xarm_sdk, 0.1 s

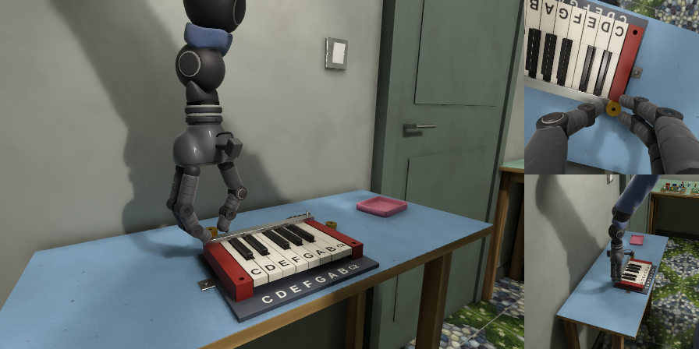R 544 -695 867, -1 1 -100, 93 37 -1, 23, tips 0 -24 176, 15 21 178, -15 21 178. Base. Camera 608 -241 1047, -33 -92 -20, -94 34 -1
arm.set_servo_cartesian([543.8, -695.1, 866.7, -179.4, -0.6, 111.7])
arm.set_gripper_position(126)
arm.move_thumb(0.0, -23.9, 176.0)
arm.move_index(15.2, 21.5, 177.5)
arm.move_middle(-15.2, 20.9, 177.8)
base.move(0.0, 0.0, 0.0)

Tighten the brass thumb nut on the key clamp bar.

arm.set_servo_cartesian([544.2, -696.1, 868.6, -180.0, -0.6, 136.3])
arm.set_gripper_position(145)
arm.move_thumb(0.0, -24.9, 176.0)
arm.move_index(15.2, 23.6, 177.5)
arm.move_middle(-15.2, 23.9, 177.8)
base.move(0.1, 0.1, 0.0)
